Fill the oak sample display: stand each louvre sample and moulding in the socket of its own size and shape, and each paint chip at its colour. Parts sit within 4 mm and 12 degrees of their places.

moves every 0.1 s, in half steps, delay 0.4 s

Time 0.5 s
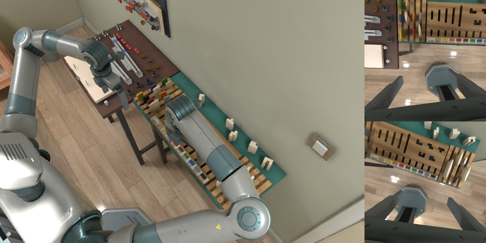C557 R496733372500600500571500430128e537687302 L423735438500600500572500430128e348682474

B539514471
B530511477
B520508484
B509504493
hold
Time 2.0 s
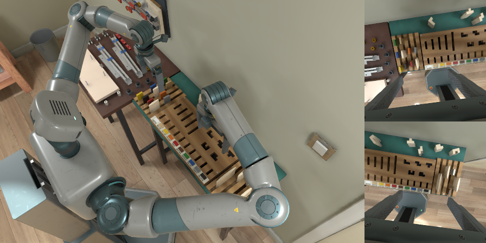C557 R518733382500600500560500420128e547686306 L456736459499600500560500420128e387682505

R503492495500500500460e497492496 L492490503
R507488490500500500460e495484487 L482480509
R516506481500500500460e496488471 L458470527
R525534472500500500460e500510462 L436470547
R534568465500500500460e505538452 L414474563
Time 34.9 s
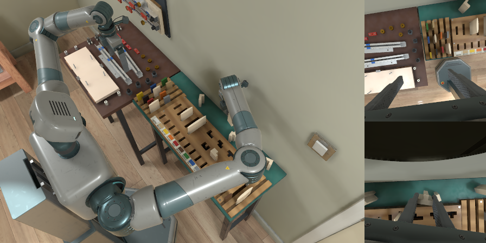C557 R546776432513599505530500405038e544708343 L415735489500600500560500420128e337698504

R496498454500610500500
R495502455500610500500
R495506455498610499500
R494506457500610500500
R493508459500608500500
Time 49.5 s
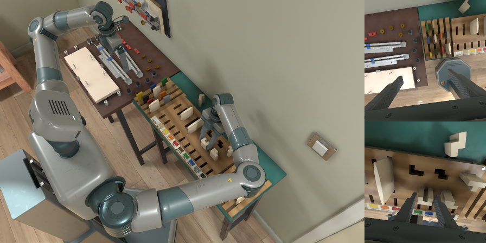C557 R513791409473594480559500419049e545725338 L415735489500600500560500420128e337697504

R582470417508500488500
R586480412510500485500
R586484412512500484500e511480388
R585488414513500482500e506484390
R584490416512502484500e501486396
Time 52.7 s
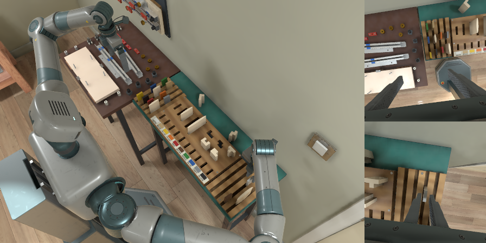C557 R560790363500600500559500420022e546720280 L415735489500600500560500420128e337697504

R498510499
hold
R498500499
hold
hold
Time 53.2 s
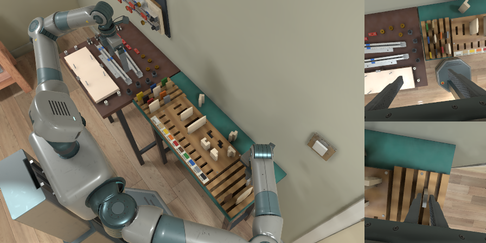C557 R560798364500600500560500420022e546724280 L415735489500600500560500420128e337697504

R499498497500500500478
hold
hold
hold
R499492497
R498480499
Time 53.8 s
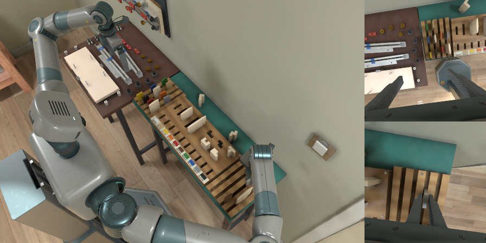C557 R560798364500600500560500420009e546724280 L415735489500600500560500420128e337697504

R495456502
R488428507
R475406519e508458520
R459396536e512450535
R439404553e515456556
R423420568 Le500496500
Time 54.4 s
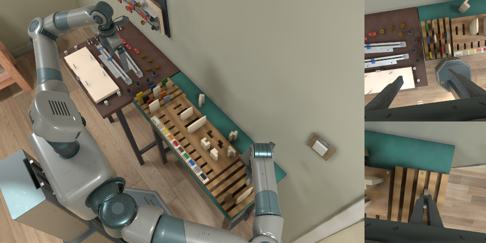C557 R560792364500600500560500420009e546721280 L415735489500600500560500420128e337697504

R412442578
R407460584
R401478586
R401488588
R401494588
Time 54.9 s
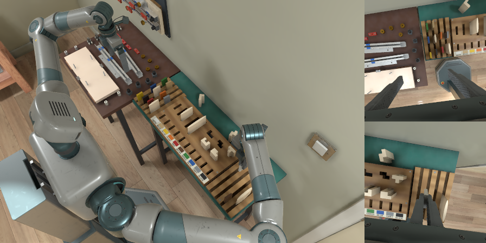C557 R547773376501600500560499420009e549712291 L415735489500600500560500420128e337697503

R400498590
R398498589
R398498589502502501500
R401498588
R401498588e472498620
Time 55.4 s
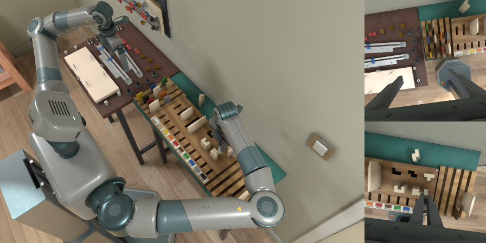C557 R526771395501600499560499420009e550711314 L415735489500600500560500420128e336697503

R401498588e467496621
R401498588e458494620
R401498588e452496619
R401500588e448500615
R401500588e439500615
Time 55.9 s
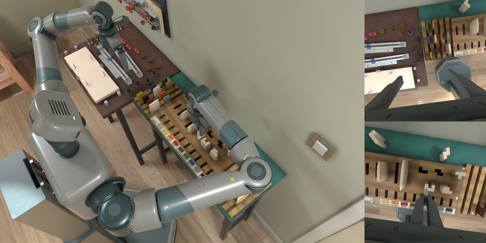C557 R504771414501600500559499420009e545711341 L415735489500600500560500420128e336697503

R401502586
R406508581
R412512578
R421520569
R429526561
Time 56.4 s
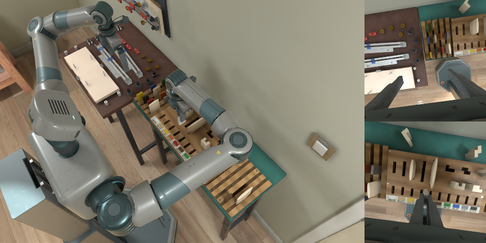C557 R482771434500600499559499420009e532710366 L415736489500600500560500420128e337697503

R440534551
R452540541
R463544531
R474544521
R483542512
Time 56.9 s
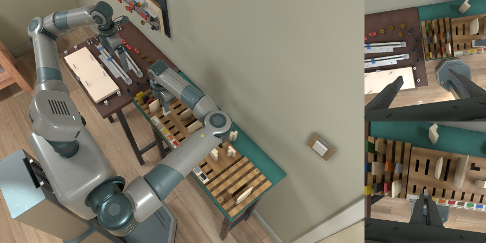C557 R465776449500600499559499420009e518712383 L415735490500600500560500420128e337697503

R490536506
R495526502
R496518498
R499510497
hold
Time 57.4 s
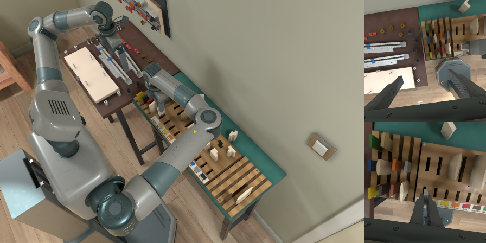C557 R460786454500600500559500420009e513718388 L415735489500600500560500420128e337697503

hold
hold
hold
R499498497
R499500497
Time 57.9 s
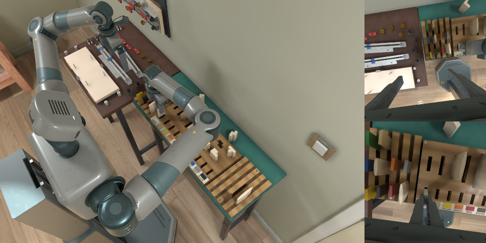C557 R459788454500600500559500420009e513720388 L415735489500600500560500420128e337697503

R499506497
R499510497
R499512497
R499512497
R500512496
R500512496
R499512497
R499512497
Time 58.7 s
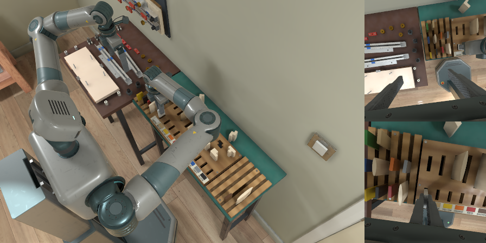C557 R459790454500600500559500420009e512721388 L415735489500600500560500420128e337697503

R499512497
R499512497
R501512498
R501512498
R499512497
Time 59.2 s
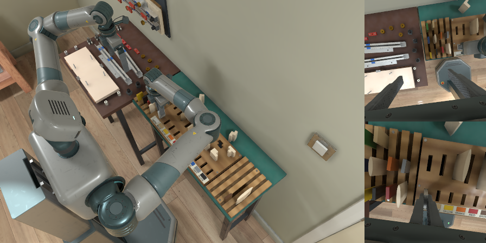C557 R459793454500600500559500420009e512723388 L415735489500600500560500420128e337697503

R499508497
R499504497
hold
hold
R500498496500500500514
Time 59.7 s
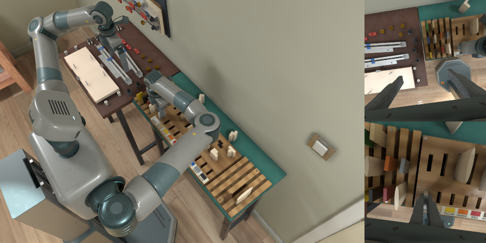C557 R459796454500600500559500420009e512724388 L415735489500600500560500420128e337697503

R499494497
R499486497
R500470496
R503446493
R510424485
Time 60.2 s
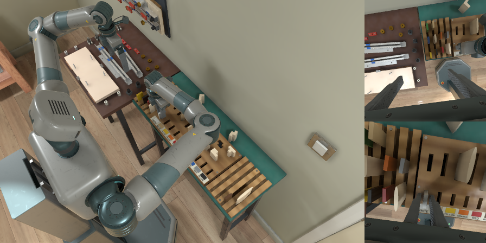C557 R459797454500600500559500420023e512725388 L415735489500600500560500420128e337697503

R526420459
R543428432500502500500
R560448407
R568466395
R571484388499502502500
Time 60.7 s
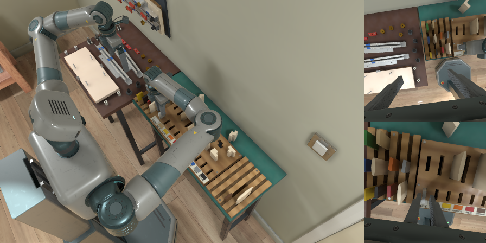C557 R461786452501600500559500420023e515718386 L415736490500600499560500420128e337697503

R572494386
R573500384497504501500
R575502385
R575504385498504499500
R575506385
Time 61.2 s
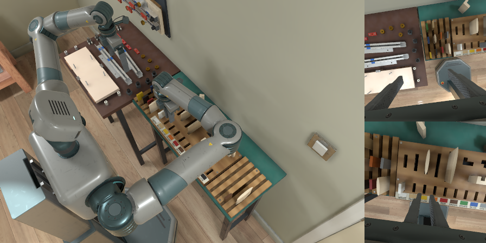C557 R475778431500600501558501419023e532714367 L415735489500600499560500420128e337697503

R573506384500504500500
R572506386
R572504386498504499500
R574506387
R574506387
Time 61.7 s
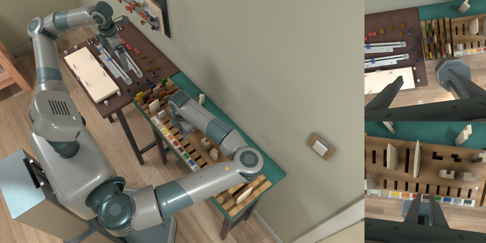C557 R492780407500600501556501417023e545715340 L415735489500600499560500420128e337697503

R574506387497502501500e507498355
R572504386499504502500e496494354
R570504390
R568504395
R563508401498502499500
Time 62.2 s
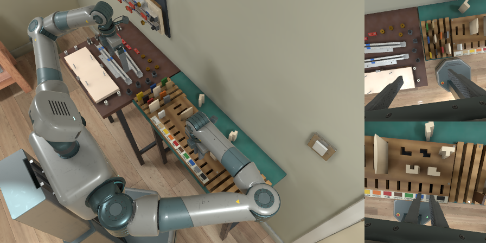C557 R508781383500600501555500416023e550716309 L415736489500600499560500420128e336697503

R558508410
R551508420498502499500
R547510429
R541510437
R535512446
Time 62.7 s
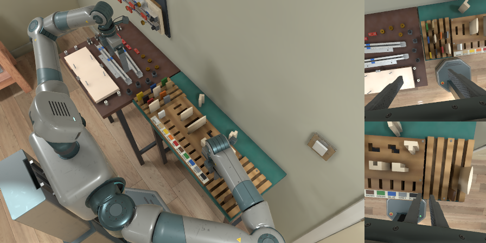C557 R523783362499600500553501415023e547716280 L415735489500600500560500420128e337697503

R529514454501502498500e479498452
R522514464
R516514472
R509514482
R504510491
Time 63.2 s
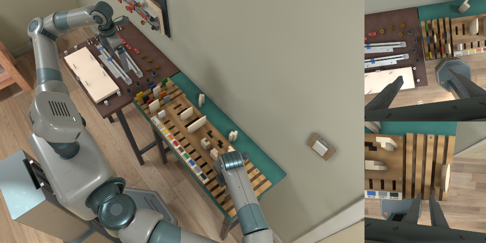C557 R532785349499600500552501415023e541717264 L415735489500600500560500420128e337697503

R502506496
hold
hold
hold
R498512499
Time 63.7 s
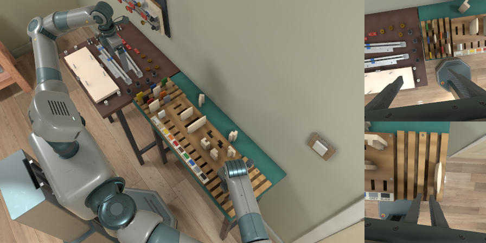C557 R535788345500600501552500414023e539717260 L415735489500600500560500420128e336696503

R498528499500498500500
R498542499
R498544499
R498540499
R498530499
R498518499500500500500
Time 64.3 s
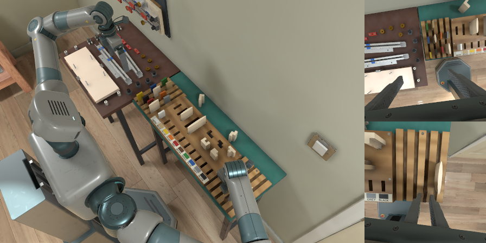C557 R535792345500600500552500415023e539719260 L415735489500600500560500420128e336696503

hold
hold
hold
R499498497500500500477
hold
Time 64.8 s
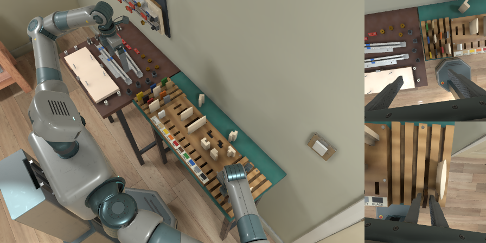C557 R535798345500600500552500415023e539721261 L415735489500600500560500420128e336696503

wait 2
R498496499
R498486499
R497470501
R491450509
R482434525
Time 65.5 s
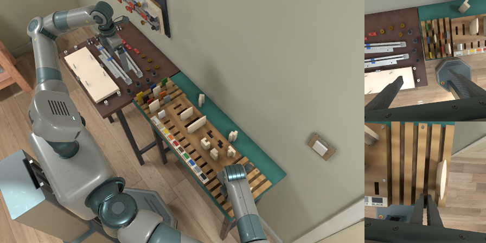C557 R535798345500600500552500415009e539721261 L415735489500600500560500420128e336696503

R464436552500498500500e529474565
R449446580
R435464600500496500500
R429476608500496500500
R425488611500496500500
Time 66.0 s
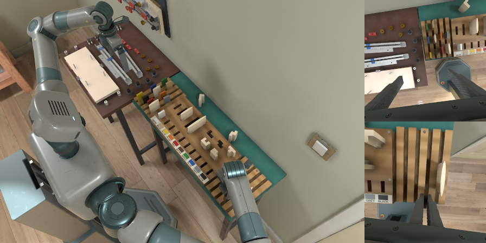C557 R533790348500600500552500415009e541718264 L415735489500600500560500420128e336697503

R425492611500496500500
R425496611502494501500e516504647
R427498607502494501500e507502643
R431500602e498500639
R435502595502496501500
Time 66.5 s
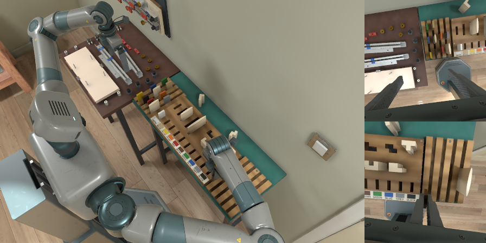C557 R519784369500600500555499416009e549717294 L415735489500600500560500420128e337697503

R441502587
R447502579502496501500
R454506569
R458508560
R463510549500498500500
